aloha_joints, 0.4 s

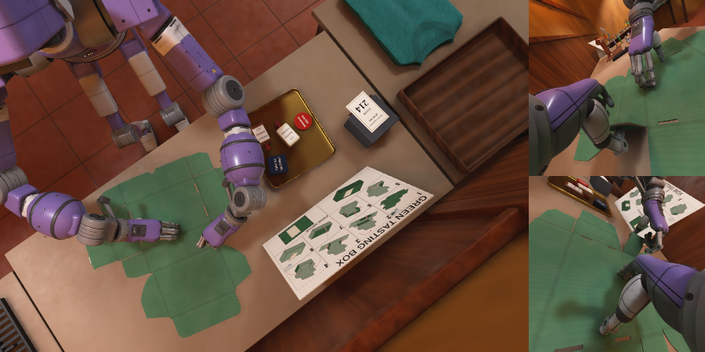R joints 80 33 -56 91 67 -60 -20, 553 -49 15, 2 2 -100, 46 89 3, 96, tips 15 -11 123, 21 106 124, 4 102 125, -13 107 122. L joints 86 23 -39 55 88 -67 -63, 651 104 42, 8 -22 -97, -34 91 -24, 29, tips 16 -16 107, 16 -77 107, 6 -43 74, -10 -40 66. Torso joints 333. Base. Camera 711 245 1179, -14 6 -99, 42 91 0
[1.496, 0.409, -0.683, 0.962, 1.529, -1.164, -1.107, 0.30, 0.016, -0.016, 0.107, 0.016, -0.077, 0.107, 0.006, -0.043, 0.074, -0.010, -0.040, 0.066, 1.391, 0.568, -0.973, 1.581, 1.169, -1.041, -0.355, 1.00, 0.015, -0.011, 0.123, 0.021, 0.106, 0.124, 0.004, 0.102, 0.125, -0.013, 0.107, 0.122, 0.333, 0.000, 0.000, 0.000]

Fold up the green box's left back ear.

[1.499, 0.313, -0.721, 0.979, 1.453, -1.099, -1.013, 0.30, 0.016, -0.017, 0.107, 0.016, -0.077, 0.107, 0.006, -0.043, 0.074, -0.010, -0.040, 0.066, 1.391, 0.558, -0.986, 1.556, 1.169, -1.053, -0.364, 0.87, 0.015, -0.007, 0.124, 0.021, 0.106, 0.124, 0.005, 0.098, 0.128, -0.013, 0.107, 0.122, 0.333, 0.000, 0.000, 0.000]
